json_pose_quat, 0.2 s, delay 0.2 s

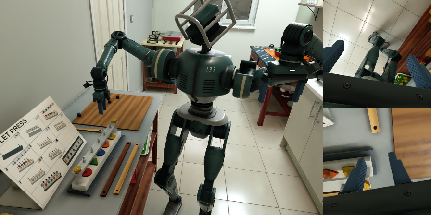R 291 -457 148, 0 1 -100, -94 -34 0, 40. L 336 351 424, 0 0 -100, 50 -86 0, 110. Base. Camera 1129 290 740, -80 -38 -47, -44 90 3
{"right": {"position": [0.291, -0.457, 0.148], "rotation": [0.002, -0.820, 0.573, 0.002], "gripper": 0.040}, "left": {"position": [0.336, 0.351, 0.424], "rotation": [0.001, 0.965, 0.261, -0.002], "gripper": 0.110}, "base": [0.000, 0.000, 0.000]}

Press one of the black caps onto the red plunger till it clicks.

{"right": {"position": [0.269, -0.550, 0.131], "rotation": [0.004, -0.815, 0.579, -0.001]}}
